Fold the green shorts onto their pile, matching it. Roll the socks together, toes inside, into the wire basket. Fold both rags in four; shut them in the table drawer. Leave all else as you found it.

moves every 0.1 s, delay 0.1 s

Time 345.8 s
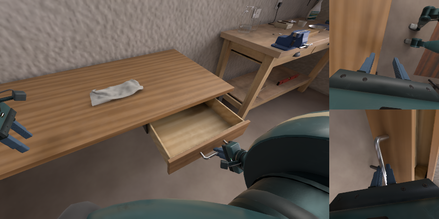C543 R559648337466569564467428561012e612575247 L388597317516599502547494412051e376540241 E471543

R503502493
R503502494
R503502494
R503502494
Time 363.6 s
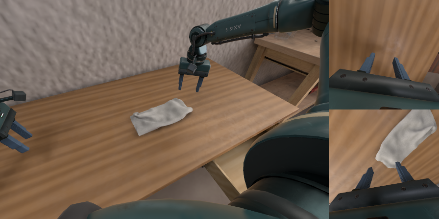C543 R527589378491600503401491513064e578507326 L388597317516599502547494412051e376540241 E471543

R535489491494515509500e536506479
R532492487493515511500e536511478
R526495483492515513500e536516477
R520498480490514515500e535523477
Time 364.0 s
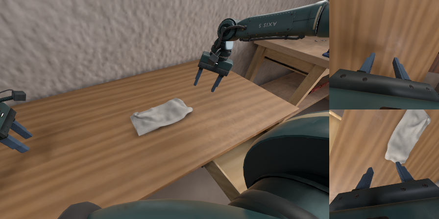C543 R541584374477597498409479536064e593509317 L388597317516599502547494412051e376540241 E471543

R514501478489512516500e531527479
R507504477489509517500e527533481
R501506479490506516500e523537482
R497510481491503515500e516541488
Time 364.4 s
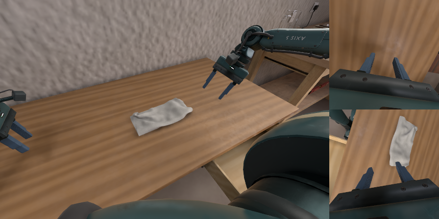C543 R546585365453588490423465554064e607521307 L388597317516599502547494412051e376540241 E471543

R495513484493499512500e511543491
R494517488497496509500e504541495
R493521493500493506500
R492524497502490503500e493540505
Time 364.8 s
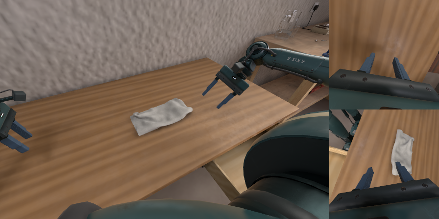C543 R544591359440578482428457555064e612538303 L388597317516599502547494412051e376540241 E471543

R488525500503488500500e488536509
R485525502505487498500e483533514
R481523504506485497500e479530517
R477520506507484495500e475525520
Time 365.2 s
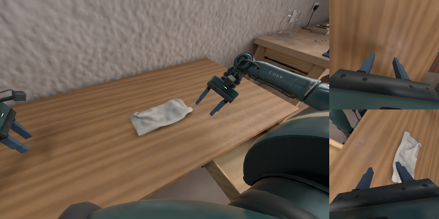C543 R538601358444579475420455539064e607554306 L388597317516599502547494412051e376540241 E471543

R473515507507483494500e471522522
R470511507508483494500e469517523
R469506508509483494500e468512523
R469502510510483493500e467507523
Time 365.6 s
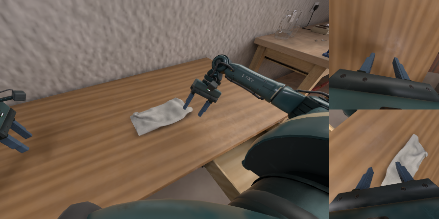C543 R526607361457586471410459512064e596564315 L388597317516599502547494412051e376540241 E471543

R469498511510484492500e466502523
R470494511510485492500e467498521
R472490511510486492500e468495519
R475487511511486492500e470492518
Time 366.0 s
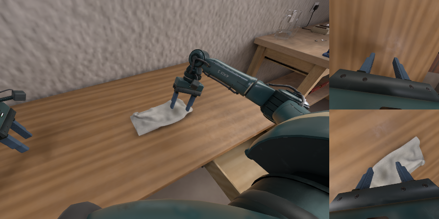C543 R513606366474593476406470485064e582565325 L388597317516599502547494412051e376540241 E471543

R477486511511487492500e472489516
R479485511510489492500e474488514
R482484510510491492500
R484484509509492493500
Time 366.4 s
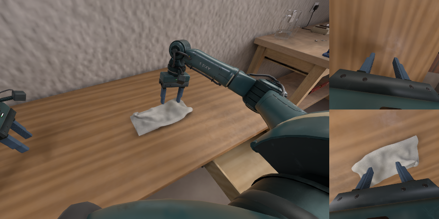C543 R503600370488598487408484465064e569561332 L388597317516599502547494412051e376540241 E471543

R487485508508493494500
R489487506507495495500
R492490505505496496500
R494492504504497497500
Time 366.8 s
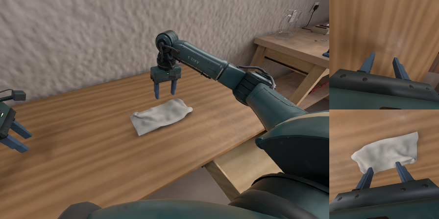C543 R498594373498600497411497455064e561557335 L388597317516599502547494412051e376540241 E471543

R497495502
hold
R500500500500500500500
hold
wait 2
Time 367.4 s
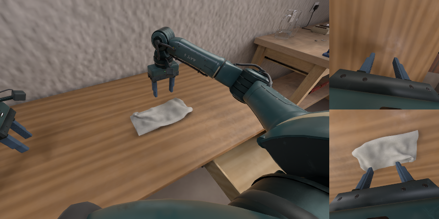C543 R497592374500600500412500453064e559555336 L388597317516599502547494412051e376540241 E471543

hold
hold
R500500499
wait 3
R499507500e503496500
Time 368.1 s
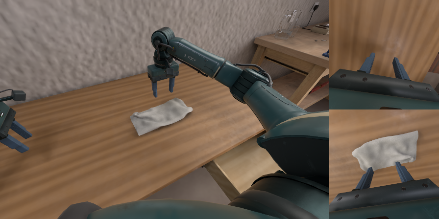C543 R497592374500600500412500453064e559555336 L388597317516599502547494412051e376540241 E471543

R499515500e505495500
R500524500
R500530501500500500497
R500534501
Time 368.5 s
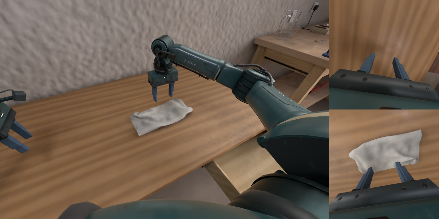C543 R497600374500600500412500453062e561555336 L388597317516599502547494412051e376540241 E471543

R500534500
R500534500
R499533501
R499527500
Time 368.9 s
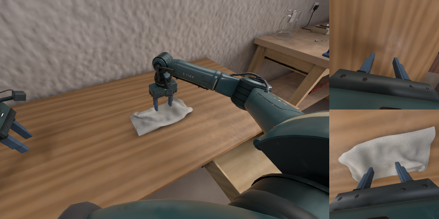C543 R497614374500600500412500453061e561560334 L388597317516599502547494412051e376540241 E471543

R500520500
R500510500501500500500
hold
R500500500
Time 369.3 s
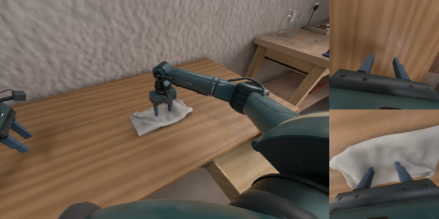C543 R497621374500600500412500453061e560564333 L388597317516599502547494412051e376540241 E471543

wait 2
R500501500
R500503500
R500504500
R500504500500500500497
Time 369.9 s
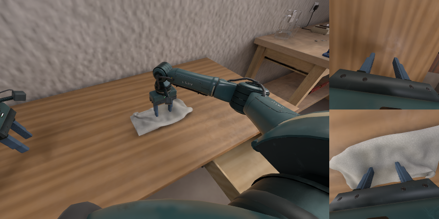C543 R497622374500600500412500453061e560564333 L388597317516599502547494412051e376540241 E471543

R500504500500500500509
R500504500500500500492
R499504500500500500490
R499504500500500500495
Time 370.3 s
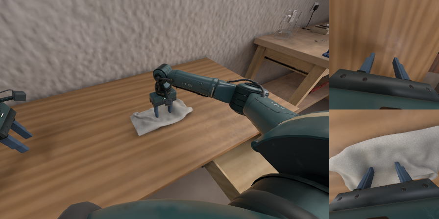C543 R497623374500600500412500453055e560564333 L388597317516599502547494412051e376540241 E471543

R500505500500500500503
R501505500500500500492
R501504500500500500490
R501504500500500499490
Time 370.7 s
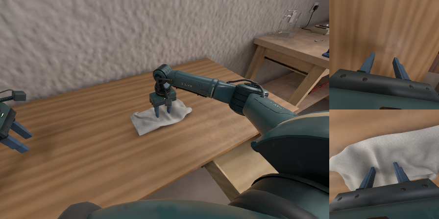C543 R497623374500600500412500453051e560565333 L388597317516599502547494412051e376540241 E471543

hold
R500504500500500500490
R500504500500500500490
R501504500500500500497
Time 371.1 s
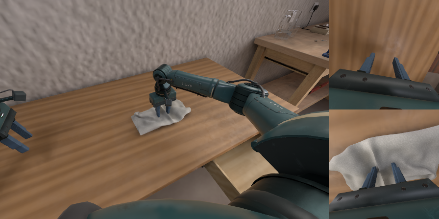C543 R496623374500600501412500453037e560565333 L388597317516599502547494412051e376540241 E471543

hold
R501505499500500499490
R501504499500500499490
R501504499499500499490
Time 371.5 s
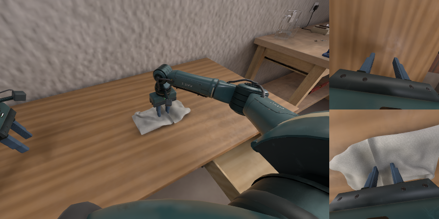C543 R497623374500600501412500453033e560565333 L388597317516599502547494412051e376540241 E471543

hold
R501505500500500500490
R501505500500500500490
hold
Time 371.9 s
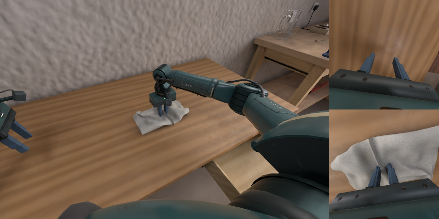C543 R497623374500600500412500453015e560565333 L388597317516599502547494412051e376540241 E471543

R500504499
R500504499500500500494
hold
R501505499500500500495
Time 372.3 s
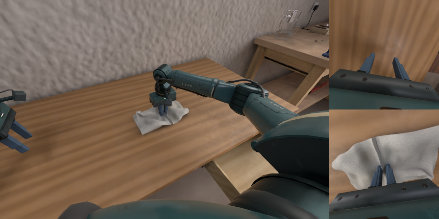C543 R497623374500600501412500453011e560565333 L388597317516599502547494412051e376540241 E471543

R501504500500500499495
R500505499
hold
R500504499
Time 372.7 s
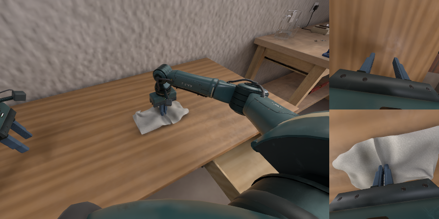C543 R497623374500600501412501453004e560565333 L388597317516599502547494412051e376540241 E471543

hold
hold
hold
R500497499499500500500
R500489499
